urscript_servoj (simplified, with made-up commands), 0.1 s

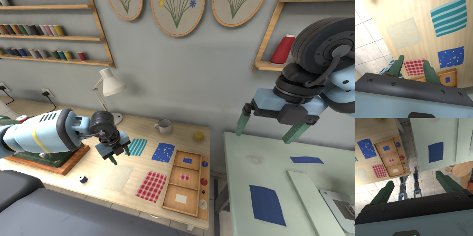R joints 108 36 -64 111 -78 115 -101, 402 -158 412, 0 0 -100, 0 -100 0, 110. L joints 85 71 -83 124 -103 84 -67, 368 329 172, 0 1 -100, 86 -51 0, 51. Torso joints 482. Base. Camera 141 19 654, 74 17 -65, 22 -97 0
right: servoj([1.8763, 0.6203, -1.1121, 1.9381, -1.3619, 2.0008, -1.7705])
right: rq_move(0)
left: servoj([1.4918, 1.2346, -1.4446, 2.1674, -1.7895, 1.4666, -1.1691])
left: rq_move(137)
set_torso([0.482])
set_base([0.000, 0.000, 0.0000])

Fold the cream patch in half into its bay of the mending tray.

left: servoj([1.4167, 1.2727, -1.4684, 2.1460, -1.8512, 1.3856, -1.0643])
left: rq_move(153)
set_base([0.000, 0.000, 0.0001])
